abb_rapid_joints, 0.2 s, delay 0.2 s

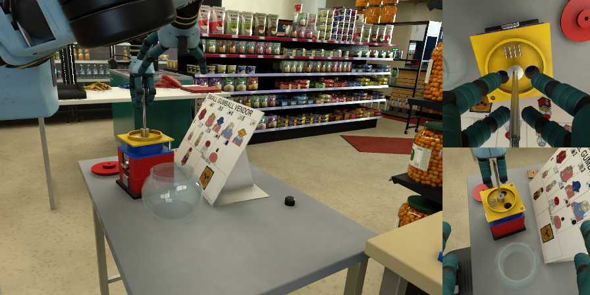R joints 113 78 -94 135 -55 54 -114, 365 -99 396, 16 73 -66, 98 -21 0, 112, tips 19 -70 129, 19 69 130, -19 69 130, -19 -70 129. L joints 128 44 -121 127 -69 73 160, 359 134 270, 0 0 -100, 5 100 0, 27, tips 19 22 131, 19 -22 131, -19 -13 128, -19 13 128. Torso joints 702. Base. Camera 81 -807 432, 49 82 -30, 87 -50 3
T_ROB_R: MoveAbsJ [113.3,78.4,-93.7,135.3,-55.2,54.4,-113.7], vmax, fine, tool0;
T_ROB_R: g_MoveTo 111.7;
T_ROB_R: Set_thumb [18.8,-69.5,128.8];
T_ROB_R: Set_index [18.6,69.2,129.6];
T_ROB_R: Set_middle [-18.6,69.4,129.5];
T_ROB_R: Set_ring [-18.6,-69.9,129.2];
T_ROB_L: MoveAbsJ [128.2,43.5,-120.6,127.4,-69.2,72.8,160.3], vmax, fine, tool0;
T_ROB_L: g_MoveTo 27.2;
T_ROB_L: Set_thumb [18.6,21.7,131.0];
T_ROB_L: Set_index [18.6,-21.7,130.9];
T_ROB_L: Set_middle [-18.6,-13.2,127.8];
T_ROB_L: Set_ring [-18.6,13.4,128.0];
Set_torso [702.1];
Set_base [0.0,0.0,0.0];

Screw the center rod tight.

T_ROB_R: MoveAbsJ [113.4,78.4,-93.7,135.4,-55.2,54.4,-113.6], vmax, fine, tool0;
T_ROB_R: Set_index [18.6,69.2,129.7];
T_ROB_L: MoveAbsJ [127.1,42.2,-120.3,122.9,-69.1,73.4,158.0], vmax, fine, tool0;
T_ROB_L: Set_thumb [18.6,21.8,130.9];
T_ROB_L: Set_index [18.6,-21.8,130.9];
T_ROB_L: Set_middle [-18.6,-21.6,131.0];
T_ROB_L: Set_ring [-18.6,21.5,131.2];
Set_base [-0.1,0.0,0.0];
